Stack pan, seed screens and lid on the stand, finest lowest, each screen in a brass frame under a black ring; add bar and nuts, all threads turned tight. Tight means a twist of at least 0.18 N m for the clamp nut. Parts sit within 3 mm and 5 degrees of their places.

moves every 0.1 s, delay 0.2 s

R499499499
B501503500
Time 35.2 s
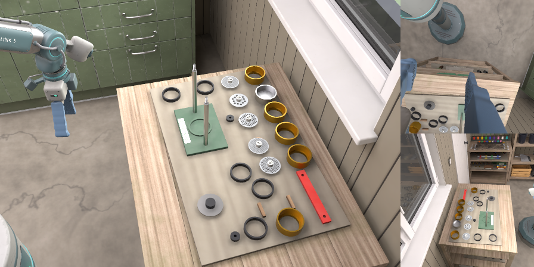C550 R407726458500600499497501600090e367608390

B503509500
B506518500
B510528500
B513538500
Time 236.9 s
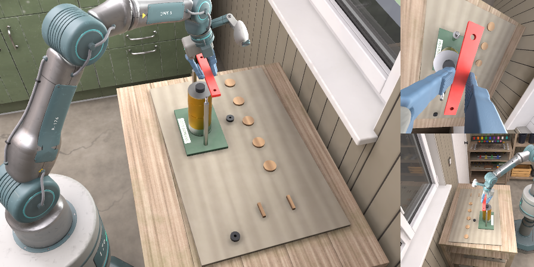C550 R511728504522597505595478523027e435637433

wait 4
R500498499
hold
hold
hold
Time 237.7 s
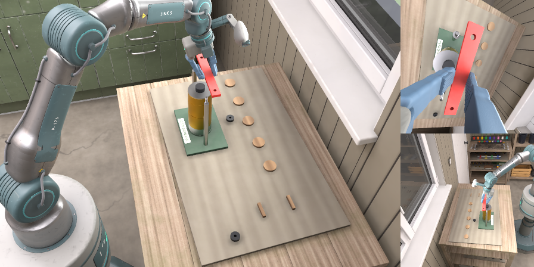C550 R512728504522597505595478523027e435637433

R498497498
R496498498
R494499498
R493499498
R493499497
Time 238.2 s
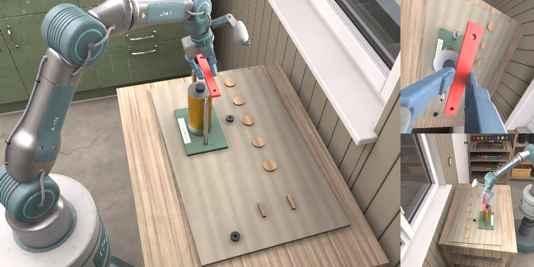C550 R511728503522597505595478523027e435637433

R493500497
R493500497
R493499498
R493499497
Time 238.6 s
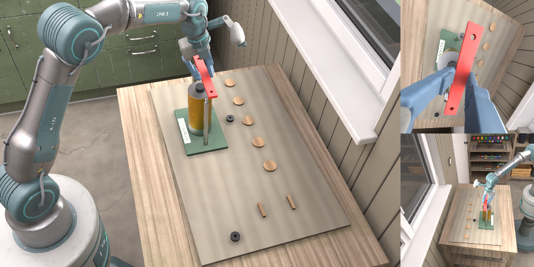C550 R509729503522597505595477523027e433636432

R493499497499501500500
R494499498
R495500498
R497502498
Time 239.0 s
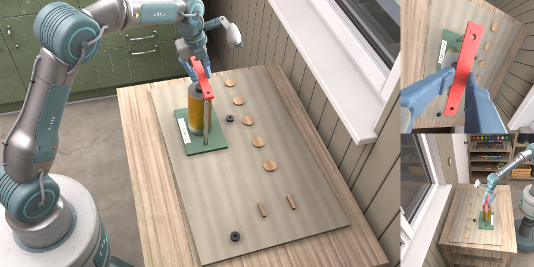C550 R506729502522597504595478522027e431635432

R498503498
R499504499
R499504499
R499504499
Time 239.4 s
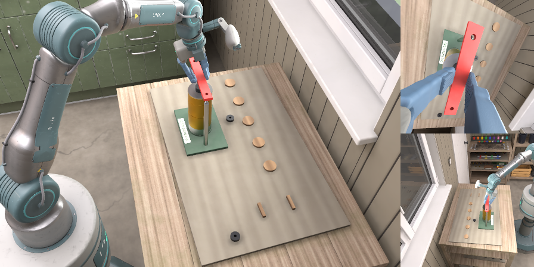C550 R506731502522597504595478522027e431635432

R498504499
R498504499
R499503499
R499503499
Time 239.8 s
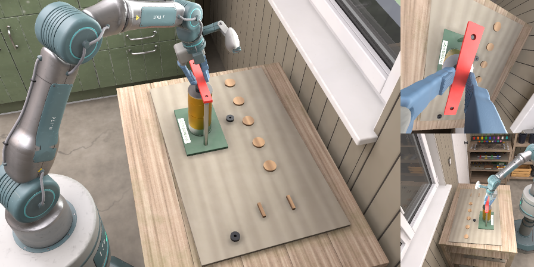C550 R505733502522597504595478522027e432635432

R499504499
R499504498
R499504498
R499504498
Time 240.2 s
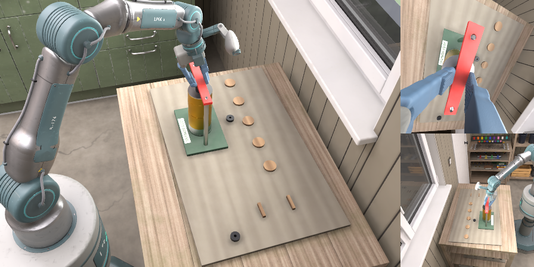C550 R505736502522597504595478522027e432636433

R499504499
R499502499
hold
hold
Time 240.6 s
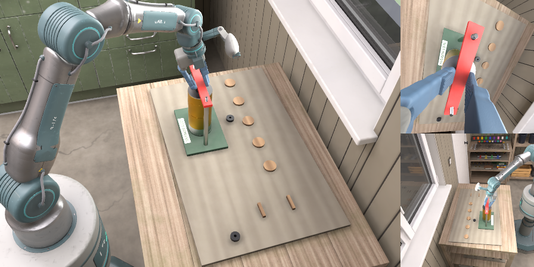C550 R505738502522597504595478523027e433636433

R499499499501500500513
hold
hold
hold
hold
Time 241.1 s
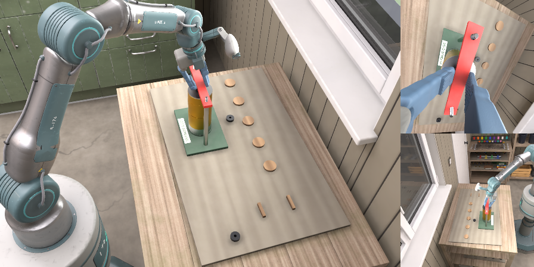C550 R505738502522597505595478522039e433636433

R499497499
R500495499
R501488499
R501481499
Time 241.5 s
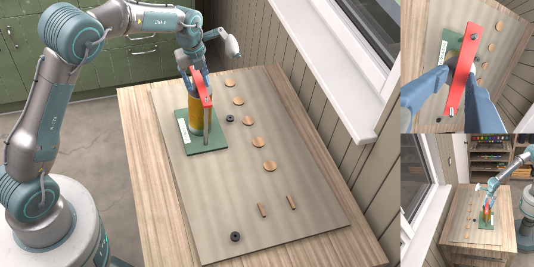C550 R506738502522597505595478522040e433636433

R500476499
R499474499
R499473497500498500500
R499474493500496500500
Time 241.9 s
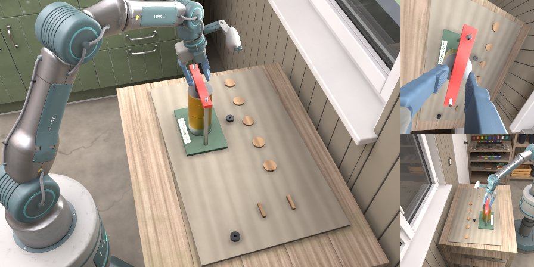C550 R506731502522597505595478522040e432635432

R502480485500491500500
R504488476500484500500
R506499465499477500500
R507506457499472501500
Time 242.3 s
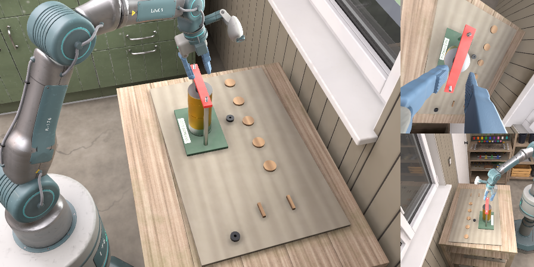C550 R507722497521598508591478535040e429631426

R507513452499468501500
R508517450499466501500
R507519450498465501500
R506522451497465501500
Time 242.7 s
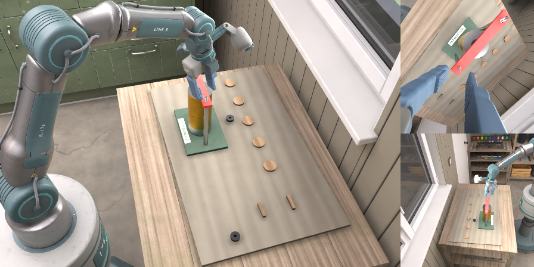C550 R510726481515598514572479567040e429628418

R506524452497465501500
R506526452497465501500
R505527452497465501500
R505527452496465500500
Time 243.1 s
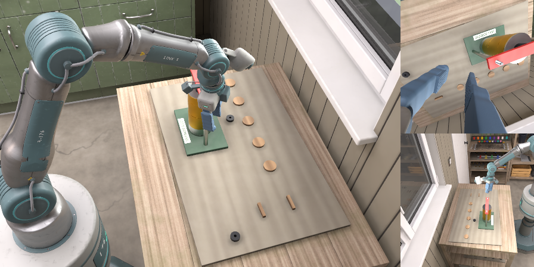C550 R513735461506599516531483594040e433628411

R505527452496465499500
R506527452496465499500
R506528452496465499500
R506528452497465499500
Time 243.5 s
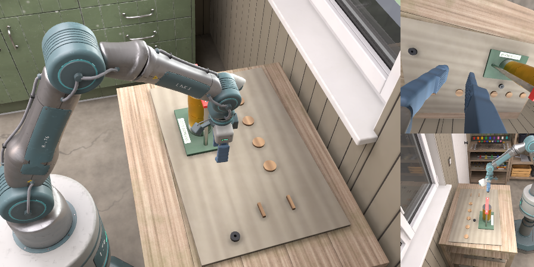C550 R516748441498599513481487597040e440630406

R506528453497465498500
R506528453497465498500
R506529454497466498500
R506530454498466499500
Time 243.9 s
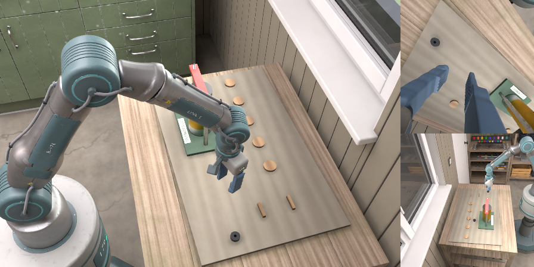C550 R519760421495600507436491576040e448634401

R506531456499467499500
R506532458499469499500
R505533466499475499500
R503532476499482499500
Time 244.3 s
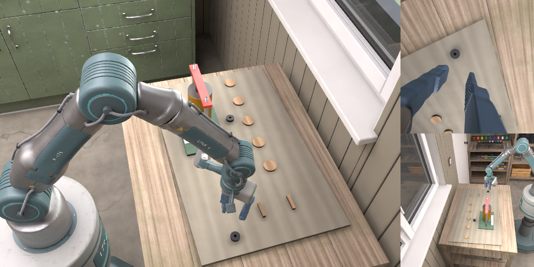C550 R521773403494600504408493538040e457640395

R501527487499490499500
R500520495
R499510500
R499503501
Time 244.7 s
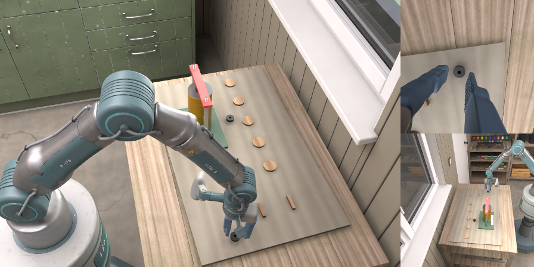C550 R523786394494600502401494516040e465647391

hold
R499499500
hold
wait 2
R499499501
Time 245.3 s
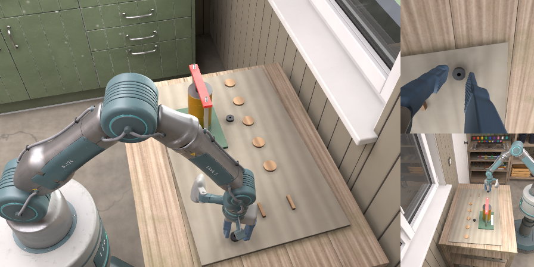C550 R523788394494600501401494516040e466648391

hold
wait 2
R499506500
R499513500
R500514500
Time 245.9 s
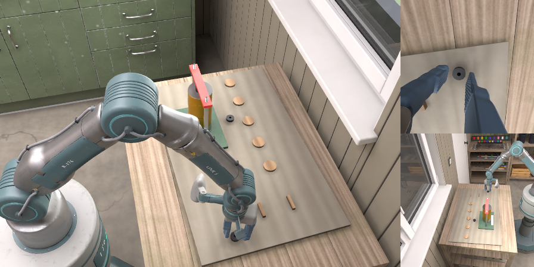C550 R523788394494600501401494516040e466648391

R500509500500500500477
R500505500
R500502500
R501500500
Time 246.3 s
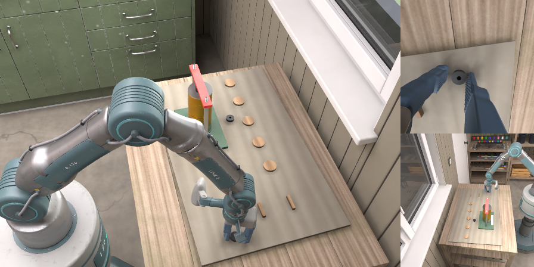C550 R523794394494600501402493516034e470652391

R501500500
hold
hold
hold
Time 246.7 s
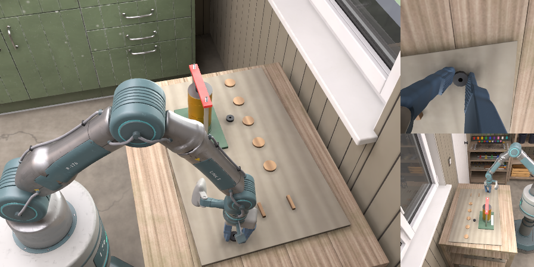C550 R523794394494600501402493516027e470652391

R500490500500499499500
R499479502500498499500
R496467510500494500500
R492462520500489500500
R489460530500483500500
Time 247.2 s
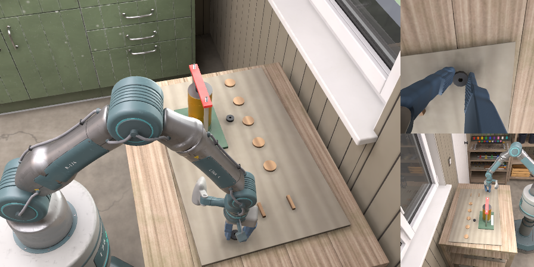C550 R524790394494600501401494515027e468650391

R486461536500478500500
R485462540500476501500
R485464542500475501500
R485464543500475500500
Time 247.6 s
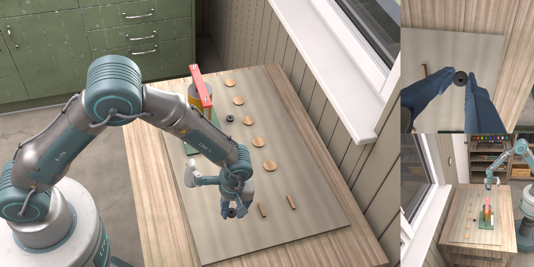C550 R520775406495600500400495492027e457641397

R485465543500474500500
R484465543500474500500
R484466543501474501500
R484466543501475501500
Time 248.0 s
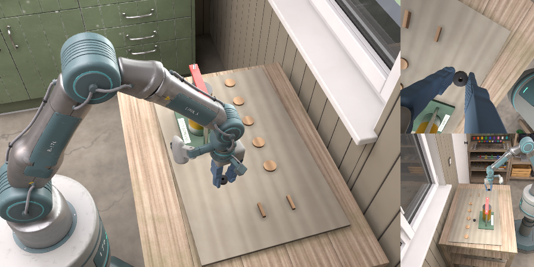C550 R514760423495600497410494457027e446634404

R485466543501475501500
R485466543500475500500
R485466543500474500500
R484468544501474500500
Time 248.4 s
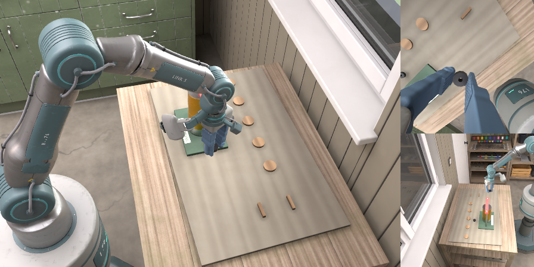C550 R508746442496600495432494427027e437630410

R485470545501474501500
R485473547501475501500
R486476549500475500500
R486481551500474500500
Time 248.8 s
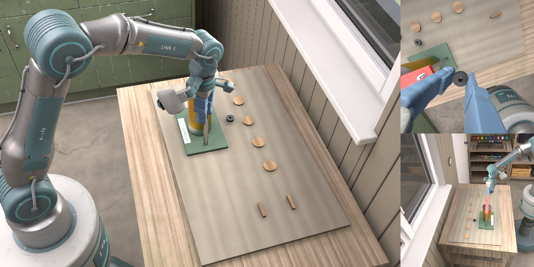C550 R502733461497600494464494407027e432629415

R487485552501474500500
R488488553501474500500
R489489553501475500500
R490493554501475500500
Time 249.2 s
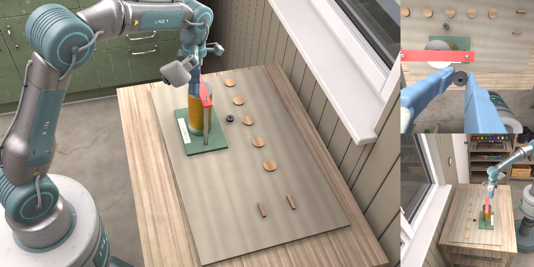C550 R497725483499600493501493400027e431631424

R492497553501477500500
R497504545501481500500
R503510535501486500500
R506513520501492500500
